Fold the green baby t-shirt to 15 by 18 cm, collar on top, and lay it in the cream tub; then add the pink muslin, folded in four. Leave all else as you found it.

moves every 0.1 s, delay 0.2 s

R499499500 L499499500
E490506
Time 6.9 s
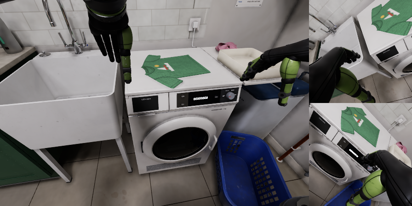C541 R575549324500600501472499596096t515488623i521606624m504606625r487607622l472604602e622516239 L483536328500600499528500404096t515512623i521394624m504394625r487393622l472396602e421505274 E484541

E464521
E432539
E405554
E396560
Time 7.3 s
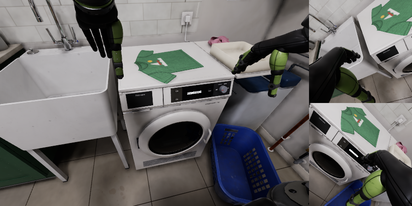C544 R566548331500600501464499593096t515488623i521606624m504606625r487607622l472604602e621515249 L475535327500600499536500407096t515512623i521394624m504394625r487393622l472396602e417504268 E479543

E406555
L499500499 E434538
hold
hold
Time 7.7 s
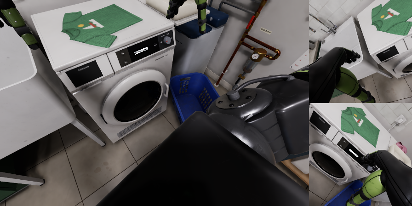C558 R519543352500600501429499570096t515488623i521606624m504606625r487607622l472604602e602510300 L437530310500600499571500430096t515512623i521394624m504394625r487393622l472396602e409499233 E455557

hold
hold
hold
hold
hold
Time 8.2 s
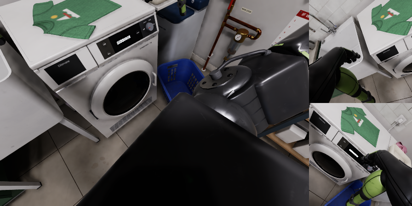C560 R509542354500600501423499564096t515488623i521606624m504606625r487607622l472604602e596509309 L431530305500600499577500436096t515512623i521394624m504394625r487393622l472396602e409498226 E450560

R499496499 L499497500
R499491499e500492500 L499491500e501491501
R499483499e500483500 L499483499e500483501
R499477500e500479500 L499477499e500478500
R499473499e499479500 L499474499e502478501
R499475499e500480500 L500476499e502479501
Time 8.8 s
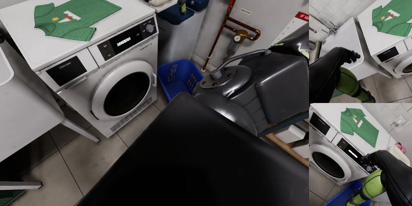C560 R509542353500600501423499564096t515488623i521606624m504606625r487607622l472604602e596509309 L431529306500600499577500436096t515512623i521394624m504394625r487393622l472396602e409498226 E450560

R499479499e500481500 L500480499e501480501
R499481500e501482501 L499481499e500481501
R499480500e500481501 L499480499e500480501
R499480499e501481500 L499480499e500480500
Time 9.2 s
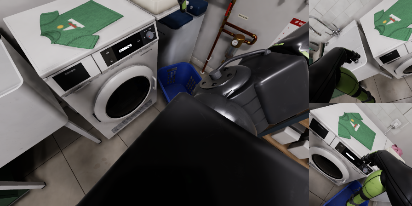C560 R509540353500600501423499564096t515488623i521606624m504606625r487607622l472604602e595509309 L431528306500600499577500436096t515512623i521394624m504394625r487393622l472396602e410497226 E450560

R500479499e500480500 L499479499e501479500
R500479499e501480500 L499480499e500480501
R499483499e501481500 L499484499e499481501
R499491499e501487500 L499491499e499488501
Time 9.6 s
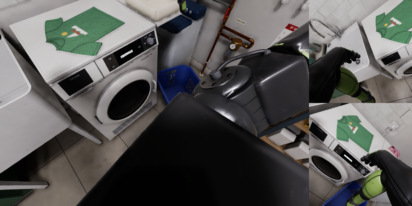C560 R509541353500600501423499564096t515488623i521606624m504606625r487607622l472604602e596509309 L431528305500600499577500436096t515512623i521394624m504394625r487393622l472396602e410497226 E450560

hold
hold
L500499499
hold
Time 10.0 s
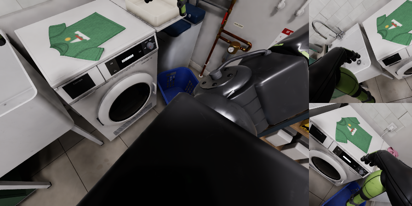C560 R509543354500600501423499564096t515488623i521606624m504606625r487607622l472604602e596509309 L431530305500600499577500436096t515512623i521394624m504394625r487393622l472396602e409498226 E450560

hold
B503498499
B510493497
B519487495
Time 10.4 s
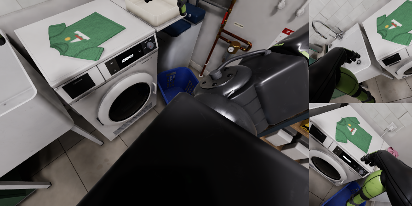C560 R509542353500600501423499564096t515488623i521606624m504606625r487607622l472604602e596509309 L431530305500600499577500436096t515512623i521394624m504394625r487393622l472396602e409498226 E450560

B528480492
R497502505 B536474490
B544469488
B548466487
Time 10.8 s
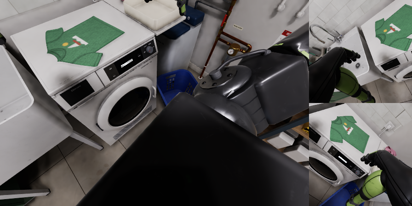C560 R508542354500600501423499564096t515488623i521606624m504606625r487607622l472604602e596509308 L430530306500600500577500436096t515512623i521394624m504394625r487393622l472396602e409498225 E450560

B550465486
B551464485
B551464485
B549465486
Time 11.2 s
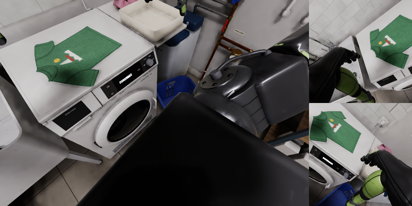C560 R509542354499600501423499564096t515488623i521606624m504606625r487607622l472604602e597509306 L431530306500600499577500436096t515512623i521394624m504394625r487393622l472396602e410498222 E450560

B546468487
B540472489
B533477491
B524483493
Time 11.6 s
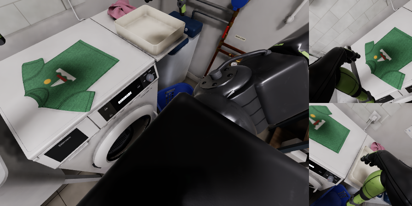C560 R509543353500600500423499564096t515488623i521606624m504606625r487607622l472604602e597509306 L431530305500600499577499436096t515512623i521394624m504394625r487393622l472396602e410498222 E450560

B515489495
hold
hold
hold
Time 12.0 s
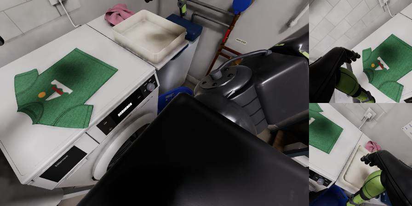C560 R509542353500600500423499564096t515488623i521606624m504606625r487607622l472604602e597509306 L431530305500600499577499436096t515512623i521394624m504394625r487393622l472396602e409498224 E450560

hold
hold
hold
hold
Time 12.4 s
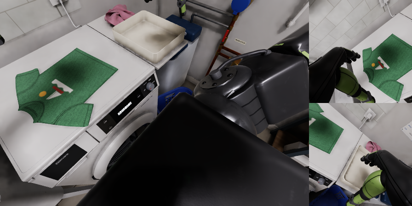C560 R509542354500600501423499564096t515488623i521606624m504606625r487607622l472604602e596509309 L431530306500600499577500436096t515512623i521394624m504394625r487393622l472396602e409498226 E450560

hold
hold
E509495
E533482
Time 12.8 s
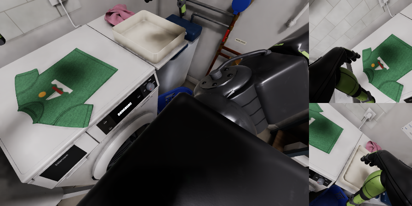C560 R509542353500600501423499564096t515488623i521606624m504606625r487607622l472604602e596509309 L431530305500600499577500436096t515512623i521394624m504394625r487393622l472396602e409498226 E450560

E565464
E592449
E603442
E591449
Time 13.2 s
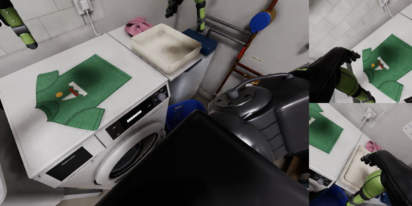C555 R529544349500600501435499576096t515488623i521606624m504606625r487607622l472604602e607511290 L444531315500600499565500424096t515512623i521394624m504394625r487393622l472396602e409500240 E460555

E561465
hold
hold
hold
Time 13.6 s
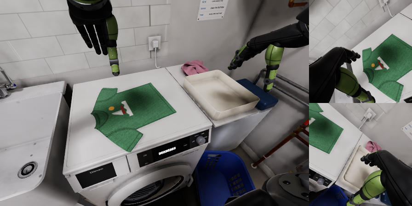C543 R569548329500600501467499594096t515488623i521606624m504606625r487607622l472604602e621515245 L478536327500600499534500406096t515512623i521394624m504394625r487393622l472396602e418504270 E481543

hold
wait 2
R493502503500499500500r500499500l500499500 L499504499500502500500t500499500i500501500m500501500r500502500l500501501
R487505507500498500500t500505502i500497501m500498500r500498500l500499501 L499508498500504500500t500494502i500503501m500502500r500503500l500502501
R482508510500498500500t500501500i500499500m500499500 L498512497500505500500t500498501m500503500
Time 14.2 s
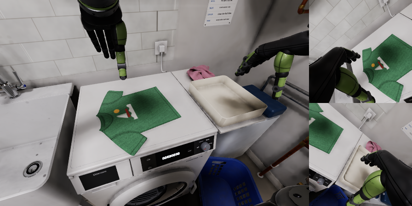C542 R572548327500600501469499595096t515488623i521606624m504606625r487607622l472604602e622515242 L480536328500600499531500405096t515512623i521394624m504394625r487393622l472396602e419504272 E482542

R480509512500497500500t500509502i500495501m500497500r500498500l500499501 L498514497500506500500t500498501i500503501m500504500r500503500l500502501
R478511513500497500500t500501500i500499500 L498515497500506500500
R477512513500497500500i500499500m501500500r500498500l500498501 L498516496500507500500t500498500i500502500m500501500r500503500l500502501
R475513513500496500500t500498500m500498500 L498519495500508500500t500493502i500504501m500501500
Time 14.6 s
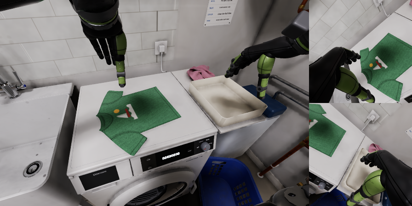C542 R565552331500600500466500594096t515491624i521603625m504605625r488604622l472603603e621513249 L480541327499600499524500403096t515509624i521397625m504397625r488397622l472398603e416507273 E482542

R474514515500496500500t500500501i500499500m500499500r500498500l500499501e490488524 L498520495500509499500t500497500i500502500m500503500r500503500l500499500
R475514515500497501500t500505501i500496501m500498500 L498521496500509499500t500491502i500504501l500501501
R475515514501497501500t500502500i500498500m500497500r500498500 L497522495500509500500t500500499i500502499m500504500r500503500l500499500
R477515513501497500500t500506501i500495501l500499501 L498523494500510500500t500492501i500504500m500503500l500503502
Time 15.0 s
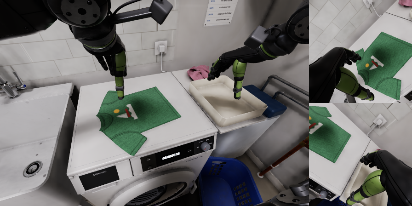C542 R554558337500600500461500592094t515493625i521601625m504602625r488602622l472601604e617508260 L480549325500600500512500401088t515504625i521401626m504399625r488400622l472399604e411512273 E482542

R478515512500497500500t500500499i500499500m500497500r500498500l500499500 L499523494500510500500t500502499i500501499m500503500r500503500l500503502e488513500
R480514511t500505501i500497501r500498500 L498523494500510500500t500496500i500502500m500503500l500504502e488513499
R483514510501498500500t500499499i500500499m500498500r500497500l500499500 L498524494500510500500t500486500i500507501m500506500r500503500l501504502e488515499
R484514508501498500500t500504500i500498500m500498500r500498500l500499501 L498525494500510500500t500499500i500502500m500502500
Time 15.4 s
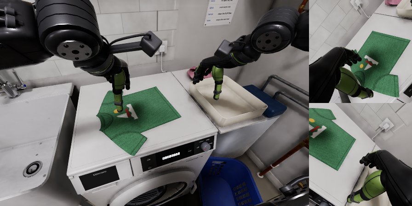C542 R544566344500600499456501590085t515498625i521597626m504599625r488600622l472599605e610503271 L479560323500600499497499400079t515498626i521405626m504403625r488403622l472401605e406519274 E482542

R485514507t500499499i500500499m500498500r500498500 L498523494500510499500t500490500i500508500m500505500r500503500l500502501
R486516508500499500500t500506500i500497500m500497500 L498522494501510499500t500504499i500498499m500501500
R486517508t500499500i500501500m500499500r500498500l500498501e488500520 L498523494501510500500t500493499i500502500m500504500r500503500l500502501
R486518507501499501500i501500500m500498500e493506521 L498523494500510500500t500507499i500498500m500501500
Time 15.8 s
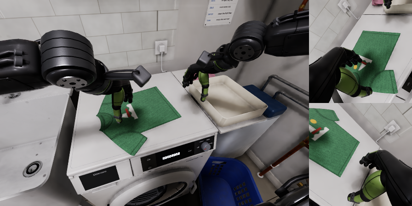C542 R537572348500600500454500589081t515500625i521595626m504597625r488597622l472598606e604500279 L479571321500600499482499402068t515492626i521411626m504408625r488406621l472405607e400526273 E482542

R487518506501498501500t500498500i500499500m500498500r500498500l500498501e494509521 L499522495500510500500t500504499r500503500l500503501
R488519506e492508520 L498520495500509500500t500505499i500500499
R488518506i499500500m499500500r500497500l500498501e492509519 L498519495500508500500t500500499i500502500m500502500r500503500l500502501
R488516505500499500500t500507500i500496500m500498500r500498500e495513518 L498516495500507500500t500493500m500503500
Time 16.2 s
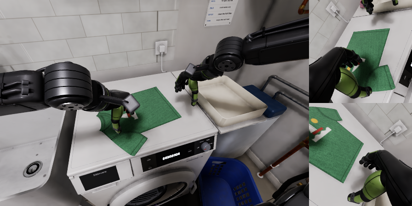C542 R531581352500600500452500588080t515500625i521594625m504595625r488595622l472596607e600502289 L478582319500600500467500406068t515493625i521411626m504411625r488409621l472408608e396533272 E482542

R490515504t500503500i500497500m500497500r500498500l500498501e497515518 L499515495500507500500t500498500i500503500m500503500r500503500l500503501
R492514504t500509500i500494500m500496500e496511515 L499514496500506500500t500492500i500504500
R493512504501500500500t500500499i500499500r500498500l500498501 L499511497500505499500t499500500m500503500r500503500l500503500
R494510502501499500500t500505500i500497500 L499509497500504499500t500496500i500501500m500502500
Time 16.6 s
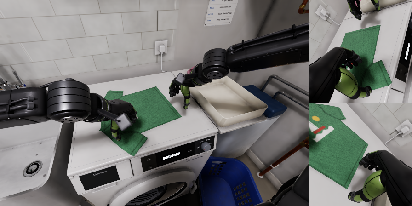C542 R526589355500600499451501587073t515504625i521591625m504592625r488593622l472594608e597507297 L478589317500600500456500410062t515490624i521413626m504413625r488413621l472411609e394539271 E482542

R496506500t500497500i500501500 L498507497501503500500t500502500i500501500l500500499
R498503500t500497500 Lt500502500
hold
L500499499
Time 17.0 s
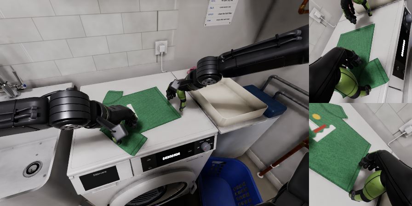C542 R524594356500600500450500587067t515507625i521588625m504590625r488591621l472592608e595509301 L478594316500600500450500413057t515488624i521416626m504415625r488415621l472414609e392542271 E482542

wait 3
R499498498
R499497497 L499498498
hold
hold
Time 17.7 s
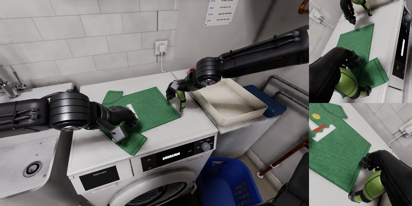C542 R524594356500600500450500587071t515504624i521590625m504590625r488591621l472592608e594509301 L478595316500600500450500413059t515490624i521416626m504415625r488415621l472413609e392543271 E482542

hold
R500502499t500501500r500497500l500498501 L500502499t500499500r500502500l500502500
R500505500t500508500i500496500m500498500r500495500l500496501 L500505499t500493500i500503500m500502500r500503500l500504500
R501507500501500500500t500505500m500495500 L500508499t500497500m500504500
R501509500t500511500i500494500m500496500r500495500l500496500 L501509499501500499500t501490500i500505500r500503500l500503500
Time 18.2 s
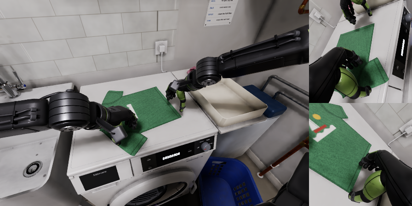C542 R524595356500600500450500587071t515504624i521590625m504590625r488590621l472591609e594509301 L478595316500600500450500413059t515490624i521416626m504415625r488416621l472414609e392543271 E482542

R500511499501500501500t500502500m500496500 L501511499t500499500i500503500m500504500
R500511499t500509500i500495500r500495500l500496500 L500512499501500499500t500492499i500504499r500503500l500503500
R501512499501500501500t501521497i500489499m500493499 L501512499t500502500i500502500m500503500
R501512500502500501500t500502500i500495500m500495500r500495500l500496500 L501512499502500499500t500495500i500504500r500503500l500503500
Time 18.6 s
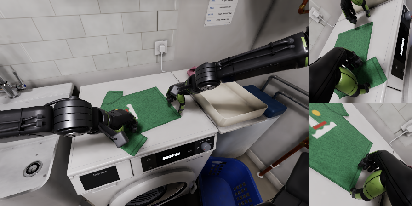C542 R524599356499600501450499587056t515513624i521583625m504585625r488584621l472585609e595512303 L478599316501600501450501413047t515482624i521421626m504420625r488419621l472418609e392546271 E482542

R501512500m500495500 L501512499t500502500i500501500m500503500e501507501
R501511500t500501500i500497500m500499500r500495500l500495500 L500512499t500495500i500503500m500502500r500503500l500503500
R501510500501500500500t501512498i500494499m500498500 L500511500501500500500t500501500i500501500m500503500
R500509500502500501500t500502500i500497500m500495500r500496500l500495500 L500509500501500499500t500494500i500504500m500501500r500504500l500503500
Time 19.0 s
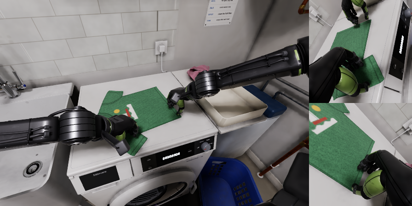C542 R525605357498600503450497586043t515520624i521577625m504579625r488579622l472581609e596517305 L479605316502600503450503414041t515480624i521425625m504423625r488423622l472421609e392550271 E482542

R500507499t499496501 L500506499501500499500t500501500i500502500m500503500
R500504499t499495501m500499500 L500505499501500500500t500493499i500504500
R500502499t500497500m500498500 Lt500502500i500499500
L499500499i500499500
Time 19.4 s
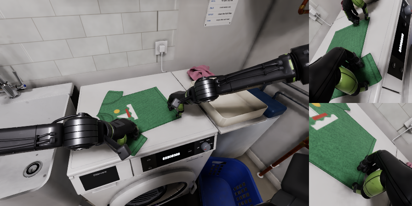C542 R525610357497600504450495586035t515524624i521573625m504575625r488574622l472575609e598522307 L479609316503600504450505414035t515477624i521428625m504426625r488427622l472425609e392553271 E482542

Rt500499500
hold
hold
R499500499 L499500499
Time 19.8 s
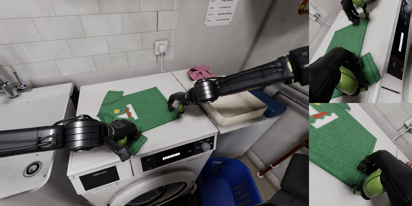C542 R525610357497600504450495586037t515521624i521573625m504573625r488574622l472575609e598522307 L479610316502600504450505414036t515478624i521427625m504427625r488427622l472425609e392554271 E482542

R499501499 L499502499
hold
hold
L500499499
hold
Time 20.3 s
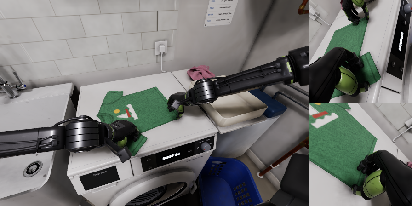C542 R525611357497600504450495586037t515521624i521573625m504573625r488574622l472575609e598522307 L479611316502600505450505414036t515479624i521427625m504427625r488427622l472425609e392555271 E482542

R500500499
R500501499 L500500499
R500502499 L500502499
R500503499
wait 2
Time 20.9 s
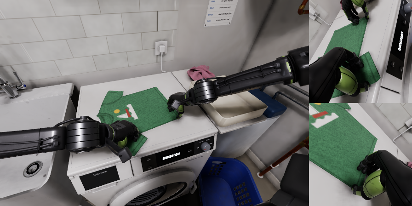C542 R525611358497600504450495586037t515521624i521573625m504573625r488574622l472575609e598523308 L479612317502600505450505414036t515479624i521427625m504427625r488427622l472425609e392555272 E482542

Rt501500501 L499500499
L499501499
hold
L500501499t499501501
Rt501500500
Lt500502501
Lt500502500
L499503500
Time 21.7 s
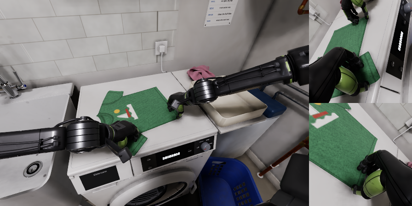C542 R525611358497600504450495586037t515521624i521573625m504573625r488574622l472575609e597522308 L479612317502600505450505414036t515478625i521427625m504427625r488427622l472425609e392555272 E482542

Rt502500500 L499504500
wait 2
R500502499t501505500i500498500m500499500r499494500l500495500 L499503499t500496500i500502500m500501500r500506500l500506500
R500501499t502517496i500491498m500496499 L499502499t501484497i500508499m500504499
Rt503530490i500484496m500492498 Lt503471491i500515496m500508498
Rt504537484i500479494m500489497r500497500l501497500 Lt505462483i500521493m500512496r500503500l501503500
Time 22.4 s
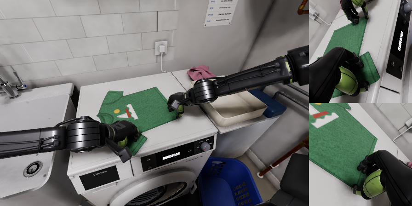C542 R525611358497600504450495586033t515524624i521572625m504572625r487570622l472572609e597522308 L479612317502600504450505414034t515477624i521429625m504428625r488430622l472428609e392555272 E482542

Rt503526488m500490497r500496500l501496500 Lt503474488i500516495m500511497r499504500l501504500
Rt501512495m500493499r500495500l500494500 Lt501488495i499511497m500506499r499505500l500505500
Rt500505499i499490498m500496501r500495500l500494500 Lt501495499i499509498m500503500r500505500l500505500
Rt499499502i499492499m500498501r500495500l500495500 Lt500500501i499507499m500502501r500504500l500505500
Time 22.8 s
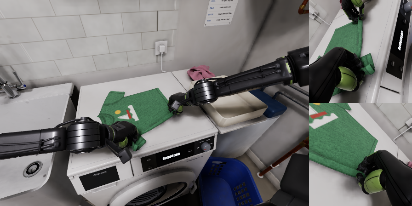C542 R525611357497600504450495586000t517549617i522562623m504561622r487565622l473567609e598523307 L479613316502600504450505414000t517453617i521439623m504439622r487436622l473433609e392556271 E482542

Rt499498502i499494499m500499500r500497500l500498500 Lt500502502i500506499m500501501l500502500
Rt499492504i499498500m500501501r500501500l500501500 Lt499507503i500502500m500499501r500499500l500499500
Rt499485505i500503500m500504501r500504500l500504500 Lt499513504i500497501m500497501r500496500l500495500
Rt499484505i500505501r500505500l500505500 Lt499514504i500495501m500496501r500495500
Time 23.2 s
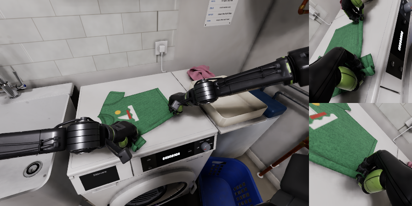C542 R525611357497600505450495586000t516546619i521560624m504560624r487560622l472562609e598523307 L479613316503600505450505414001t516456620i521440624m504440624r487440622l472438609e392556271 E482542

Rt499486503m500504501 Lt499512503i500494501m500496501
Rt499489502i500504501m500503501 Lt500510502
Rt499491501i500501500m500501500 Lt500509502m500499501
Rt499493501 Li500501500
